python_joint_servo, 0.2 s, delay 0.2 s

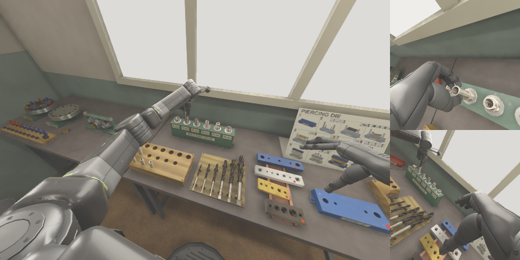R joints 90 85 -78 136 -100 42 -150, 386 -209 314, 24 29 -93, 81 46 36, 96, tips 15 -12 123, 21 106 124, 4 106 125, -13 107 122, -28 104 102. L joints 74 25 -57 53 27 -86 67, 675 323 184, 1 1 -100, -67 -75 -2, 14, tips 14 -31 124, 25 -59 125, 6 -61 125, -10 -43 56, -22 -41 51. Torso joints 373. Base. Head 21 41. Camera 71 29 626, 70 28 -65, 36 -93 0
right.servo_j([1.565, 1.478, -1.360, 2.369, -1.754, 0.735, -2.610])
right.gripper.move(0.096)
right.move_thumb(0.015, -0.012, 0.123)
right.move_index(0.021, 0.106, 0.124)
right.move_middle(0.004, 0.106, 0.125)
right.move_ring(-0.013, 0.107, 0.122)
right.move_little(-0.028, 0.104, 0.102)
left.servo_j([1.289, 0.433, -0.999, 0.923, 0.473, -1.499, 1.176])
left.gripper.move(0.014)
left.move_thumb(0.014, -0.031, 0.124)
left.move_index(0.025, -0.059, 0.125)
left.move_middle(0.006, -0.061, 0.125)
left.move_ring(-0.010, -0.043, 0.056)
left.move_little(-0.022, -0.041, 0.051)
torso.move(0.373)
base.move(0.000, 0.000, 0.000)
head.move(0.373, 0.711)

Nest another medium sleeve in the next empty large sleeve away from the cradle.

left.servo_j([1.234, 0.425, -1.003, 0.900, 0.452, -1.440, 1.201])
left.gripper.move(0.000)
left.move_thumb(0.017, -0.057, 0.114)
left.move_index(0.022, -0.047, 0.120)
left.move_middle(0.006, -0.048, 0.119)
left.move_ring(-0.010, -0.042, 0.056)
head.move(0.375, 0.711)
